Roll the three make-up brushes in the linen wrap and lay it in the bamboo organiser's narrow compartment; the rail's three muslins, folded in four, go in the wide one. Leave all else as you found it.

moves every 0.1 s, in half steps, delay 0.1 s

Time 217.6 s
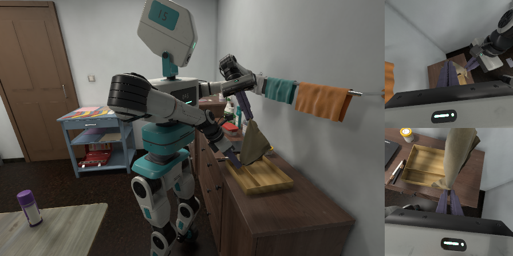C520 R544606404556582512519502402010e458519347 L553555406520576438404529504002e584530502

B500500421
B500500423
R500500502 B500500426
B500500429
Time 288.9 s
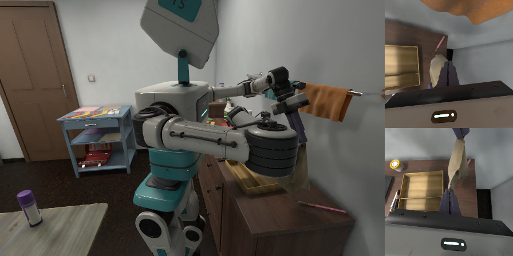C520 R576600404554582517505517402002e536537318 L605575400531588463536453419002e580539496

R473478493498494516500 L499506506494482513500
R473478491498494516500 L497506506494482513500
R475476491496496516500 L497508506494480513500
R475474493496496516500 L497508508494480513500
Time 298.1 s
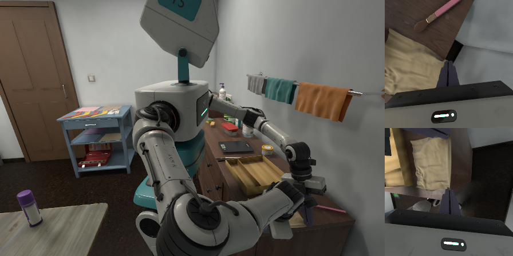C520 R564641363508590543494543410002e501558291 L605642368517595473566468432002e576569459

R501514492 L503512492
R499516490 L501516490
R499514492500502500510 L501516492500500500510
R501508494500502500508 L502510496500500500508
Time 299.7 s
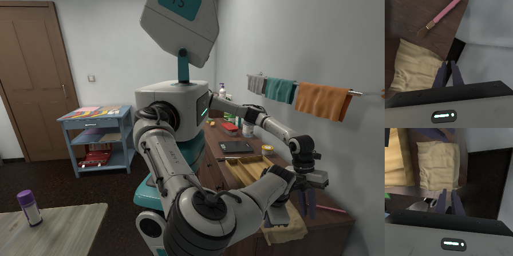C520 R565636368513594532499533406012e508554294 L604636374513597477558474423011e578565463

R506500555487496492497 L490500555508516503500
R506498555487496492500 L490500555510518503500
R506498557485496492500 L488502557509518505496
R508502555485496494500 L488504555509516505500
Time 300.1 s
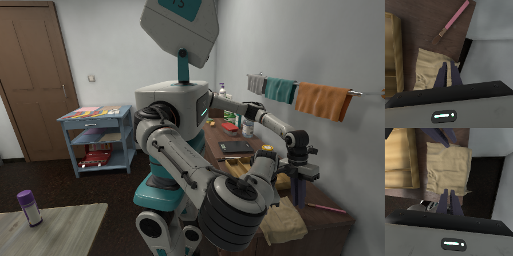C520 R566635380517596522504522402009e521555302 L602635386509598482547480414005e580563472

R510506553483494494491 L488508555511516505495
R510512551483494494500 L490514551511518505500
R511518549485494494500 L489522547509516505500
R507526541485494494500 L492530535508514503500
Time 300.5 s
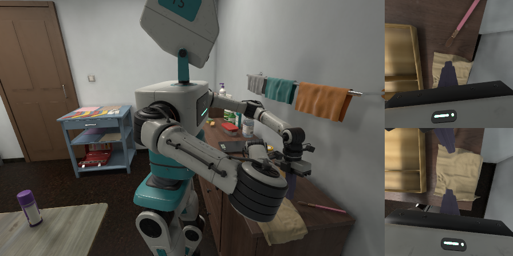C520 R568637392521597510509508401000e534557317 L600638398503599489536489407000e580564479

R505532529487494494500 L496536522508512503500
R500532514492496497500 L497532510
R500524504 L500524502
R500512502500500498500
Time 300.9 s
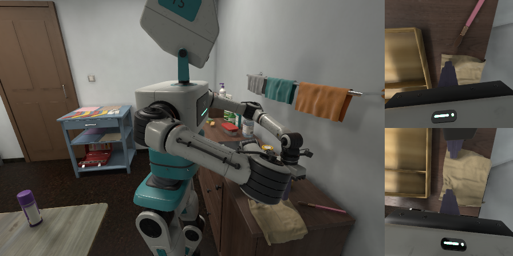C520 R569644398523597503513500401000e538560325 L599645402501600493530493405000e579566479

L500504500
hold
hold
R500502500
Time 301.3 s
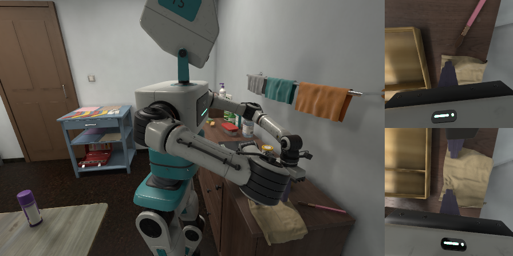C520 R569645398524597503513500401000e538561325 L599646402501600493530493405000e579566479

R500508500 L500506500
R500514500 L500510500
R502512500 L500510500
R502506500 L500506500
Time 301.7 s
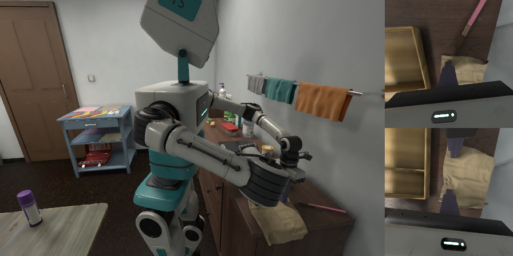C520 R569647398524597503513500401000e538562325 L599647402501600493530493405000e579567478

R500504500
R500506500
R500506502 L500504504
R499506506 L499504510
R497504510 L498504514
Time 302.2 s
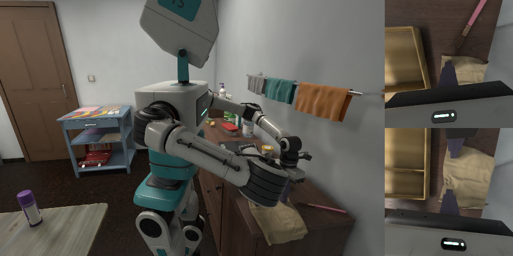C520 R569647398525597503513500401000e538562325 L599647403501600493530493405000e579567479

R497504510 L498504514
R497504510 L499504512
R497504510 L499504512
R497506510 L498504514
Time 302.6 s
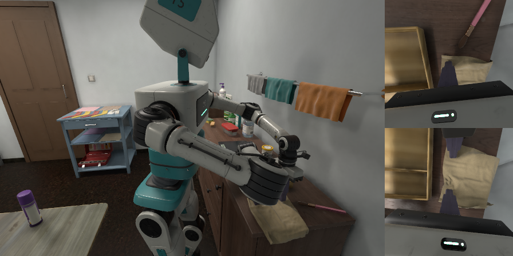C520 R569647400525597503513500401000e539562327 L598647405501600493530493405000e579567482

R497506510 L498504514
R495506509 L499506512
R495506509 L499506512
R497506510 L498504514
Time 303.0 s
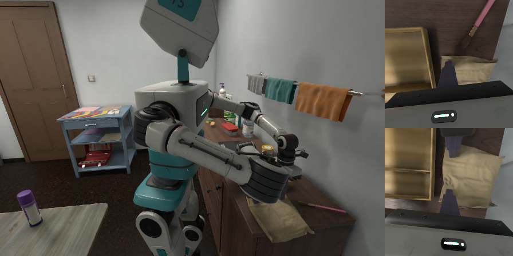C520 R568647402525597503513500401000e540563329 L598647408501600493530493405000e579567484

R497506510 L498504514
R497506510 L498506514
R495506508 L499504512
L499504510
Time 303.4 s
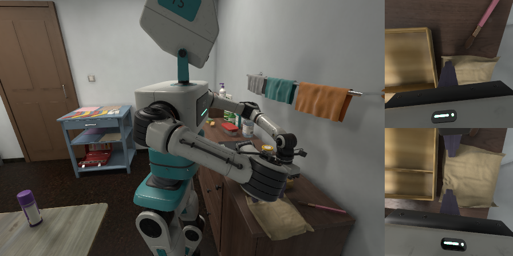C520 R568647404525597503512500401000e540563330 L598647410501600493530493405000e579567486

R498506504
hold
hold
hold
R496492500 L498484500
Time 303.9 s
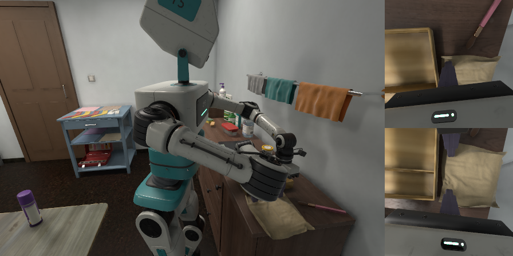C520 R568647404525597503513500401000e540563330 L598647411501600493530493405000e579567487

R494476499 L498464502
R498462498502502502500 L501444506502502500500
R503456494502504502510 L498438516502504500500
R513458487502506498509 L498444532502506500500
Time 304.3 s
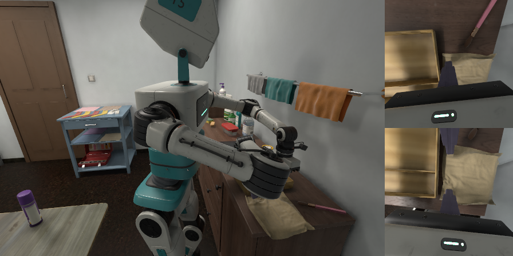C520 R568640403523597503511501401000e541559328 L598637412501600494528494404000e580562489

R524464483502510496514 L494456550502508502500
R532474479502512496500 L493472562502506500500
R541480478502512496510 L492488568504506500500
R545486479502510496500 L492496570504506500500
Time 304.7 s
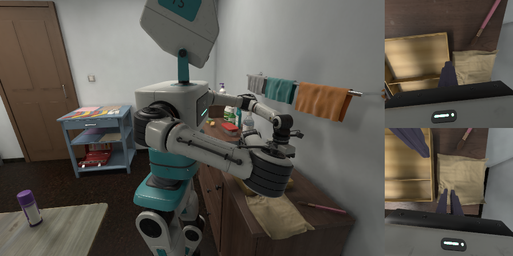C520 R574633399527596503503503400008e539556325 L596630425501600495523495403000e578558501

R546490481502510496514 L490498569502504500500
R548496485501512494500 L490500569502504500500
R548500487499514492515 L490500571504504500500
R549502489497514494500 L490500571504504500500
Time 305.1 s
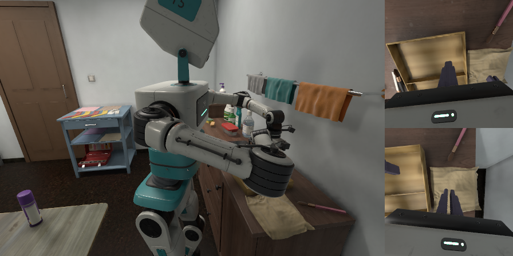C520 R585632395531595501494503400023e540555325 L594629441501600497520497402000e572556515

R549502491497512494500 L490500569502504498500
R549500493497512494500 L490500569502504498500
R549500493499512494503 L490500569502504500500e462482554
R551500496499512494500 L490500569502504500500
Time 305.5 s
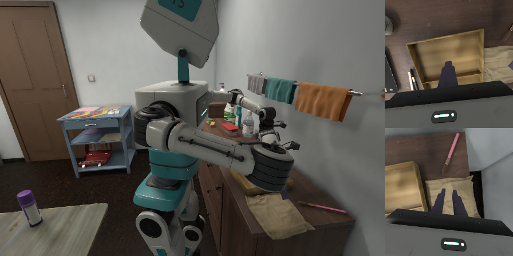C520 R596632394534594496484502401026e542555329 L592629457502600498517498401000e564554528

R551502496497512494500 L490500569504504500500
R551502496497510494500 L490500571504504500500
R549502495497510494500 L490500571502504500500
R549502495497512492500 L490500569502504500500
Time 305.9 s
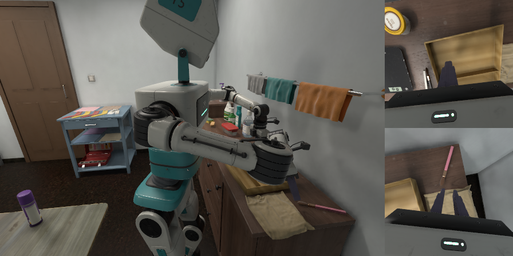C520 R608633392538592491476500403026e544556335 L590629472503600500514499401000e553551538

R549504497499512492504 L490502569502504500500
R551504498499512494500 L490508569502504502500
R551504498497512494500 L489518565502504502500
R548508499 L489530561500506504500
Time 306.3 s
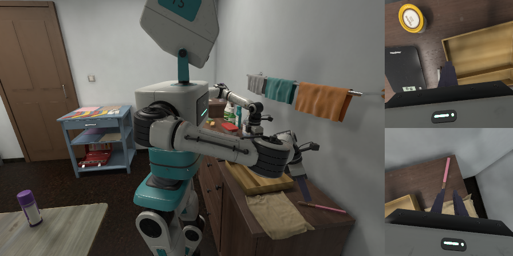C520 R619634392541590485467500406030e547557343 L588631488502600501510500401000e542548546

R542512499500504498500 L490534553500506504500
R524508499500502498500 L495524530
R508502499 L499508508
hold
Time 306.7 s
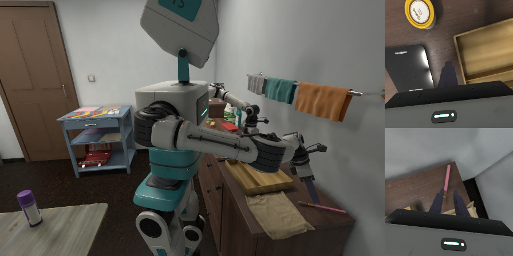C520 R625635392541590484465500406030e547558348 L586636495500600500508500400000e538548548

hold
R516512500 L498530500
R530526499 L498558500500502502500
R528526501 L498554500
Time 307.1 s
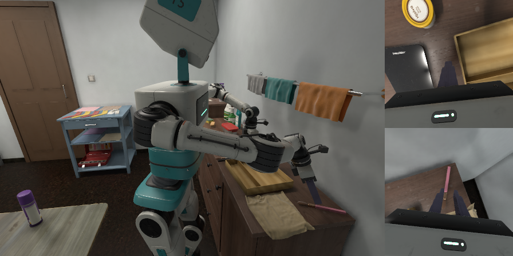C520 R628638391541590484465500406030e548560351 L586643495499600500507500400000e540549547

R518514502 L498534500
R508504501 L494514499
R502502500 L492502499
L488500499
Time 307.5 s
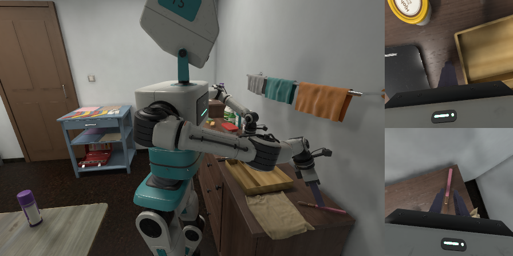C520 R630640392542590484465500406030e548561354 L585647495499600500507500400000e540550547

L486500498
L486500498
L486500498
L488500499
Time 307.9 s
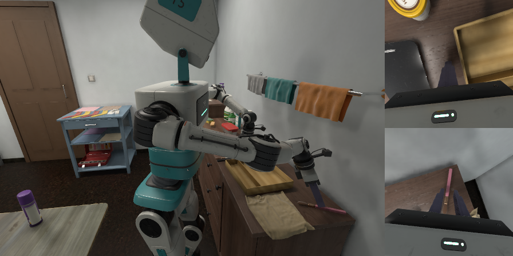C520 R630640392542589484465500406030e548561354 L582647494499600500507500400000e539550548

L494498501
L500488502
L504478500500500500516
L494472499
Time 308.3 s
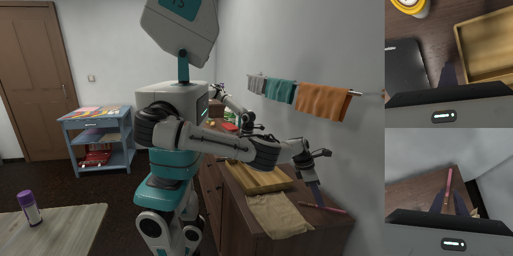C520 R630640392542589484465500406030e548561354 L582645495499600500507500400000e538549548

L482470500500500500530
L472476503
L462486502500502500527
L458492499
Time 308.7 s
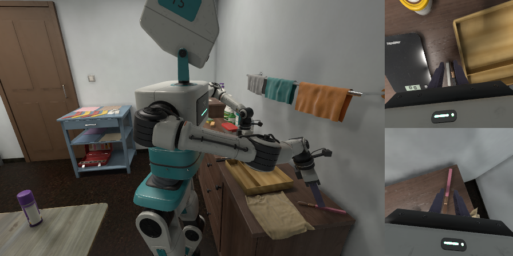C520 R630640392542589484465500406030e548561354 L575639495500600500506500400046e532546551

L456496497500502500503
L456500497
L456502497500500500504
L456506495
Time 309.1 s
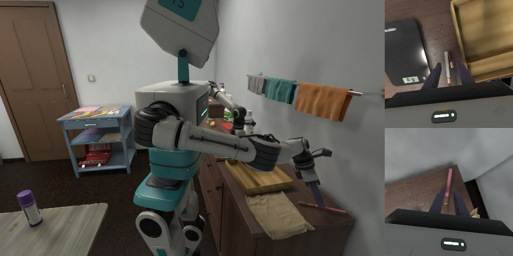C520 R630640392542589484465500406030e548561354 L566639494500600500506500400053e527544552

L458508495
L470508497
L480506498
L490504499
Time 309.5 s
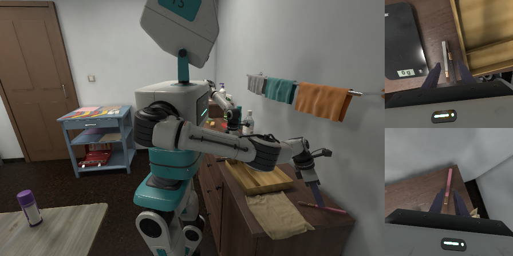C520 R630640391542589484465500406030e548561354 L559641493500600500506500400053e525543553

hold
hold
R504506498 L498508500
R510514497 L496516500500500502497
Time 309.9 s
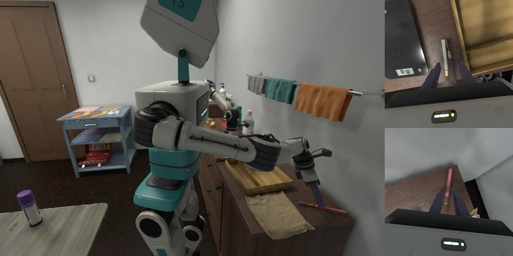C520 R631641391542589484465500406030e548561355 L558641493500600500506500400053e525543553

R512522497500500498500 L496522500
R514522498 L496526500
R512518497 L496520500
R508512497 L496512500
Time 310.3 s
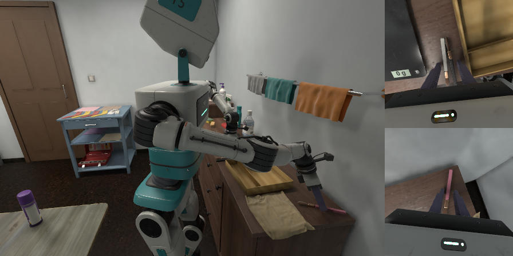C520 R634645391542589484465500406030e547564358 L557646493499600500506500400050e527544552

L498506500
L500502500498500500500
hold
R500500500500500500495 L500500500500500500495
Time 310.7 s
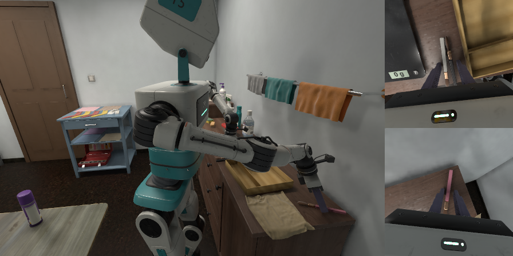C520 R634646390542589484465500406030e547564359 L557647493499600499506500400050e527544552

L500500500
L500500500500500500495
R500500500500500500495
L500500500500500500495
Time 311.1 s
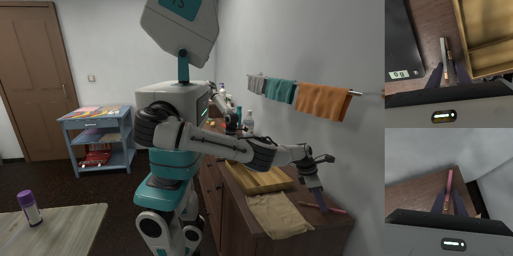C520 R634646390542589484465500406020e547564359 L557647493499600500506500400040e527544552

R500500500500500500495
L500500500500500500495
R500500500500500500495
L500500500500500500495
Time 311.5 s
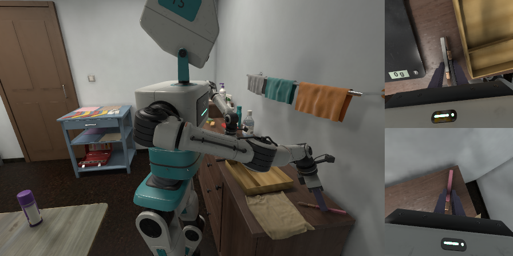C520 R634646390542589484465500406012e547564359 L557647493499600500506500400030e527544552

R500500500500500500497
L500500500500500500495
R500500500500500500497
R500500500500500500497 L500500500500500500495
R500500500500500500497
R500500500500500500497
R500500500500500500497
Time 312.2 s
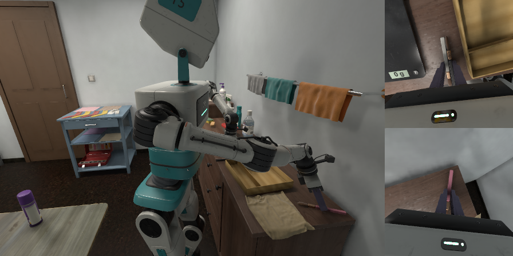C520 R634646390542589484465500406011e547564359 L557647493499600500506500400024e527544552

R500500500500500500497 L500500500500500500504
R500500500500500500497
R500500500500500500497
R500500500500500500497
R500500500500500500497
R500500500500500500497
R500500500500500500497
R500500500500500500497
R500500500500500500497
R500500500500500500497
R500500500500500500497
R500500500500500500497
R500500500500500500497
R500500500500500500497
R500500500500500500497
R500500500500500500497
R500500500500500500497
R500500500500500500497
R500500500500500500497
R500500500500500500497
R500500500500500500497
R500500500500500500497
R500500500500500500497
R500500500500500500497
R500500500500500500497
R500500500500500500497
R500500500500500500497
R500500500500500500497
R500500500500500500497
R500500500500500500497
R500500500500500500497
R500500500500500500497
R500500500500500500497
R500500500500500500497
R500500500500500500497
R500500500500500500497
R500500500500500500497
R500500500500500500497
R500500500500500500497
R500500500500500500497
R500500500500500500497
R500500500500500500497
R500500500500500500497
R500500500500500500497
R500500500500500500497
R500500500500500500497
R500500500500500500497
R500500500500500500497
R500500500500500500497
R500500500500500500497
R500500500500500500497
R500488500500500500497 L502486500
R498468500500500500497 L504464498
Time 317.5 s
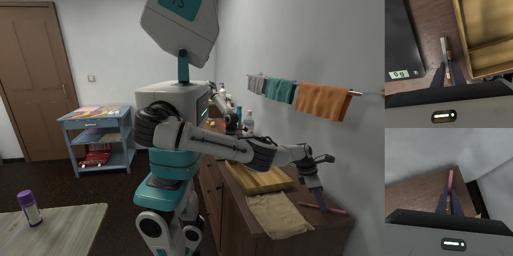C520 R634645390542589484465500406011e547564358 L557646493499600500506500400024e527544553

R494454495500502500497 L506446497500504500500
R493454489500508500500 L511438491500508500500
R490464479502516502497 L516444480500514500500
R487478468504522504497 L520456464500524500500
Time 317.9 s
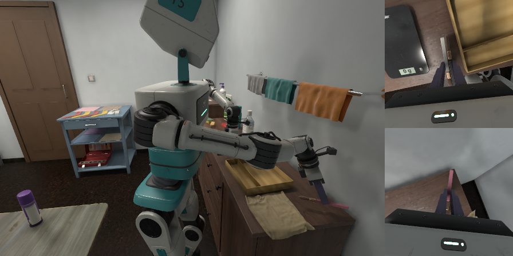C520 R632636388541589482459501409011e548558353 L560634491500600500499500400024e525542553

R487486454504526504497 L522468448500530500500
R486490444502526504497 L523476438500530500500
R485492436502526504497 L521484436500530500500e576524468
R483492434504526504497 L515492437500530500500e572516466
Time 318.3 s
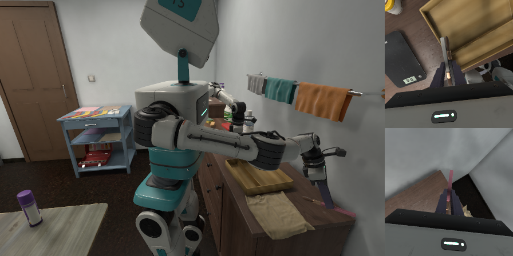C520 R629633376534591476442501419011e548556347 L564628478499600500476500403024e539548548

R481494434504526504497 L513498441500530500500
R481494436504526504497 L511500441500528500500
R481496439504526504497 L511500441498528500500
R480498447504526504497 L509500439498530500500
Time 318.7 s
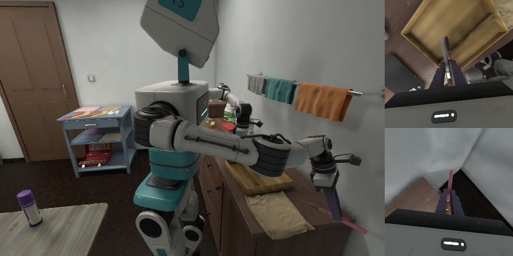C520 R625632362526593473427501432011e546555339 L567627465499600500455500411024e553552538

R479498453506526505497 L509500439500530500500
R481496456506526505497 L511500437500530500500
R481498456506524505497 L511500437498530500500
R479498455506524503497 L509500439498530500500
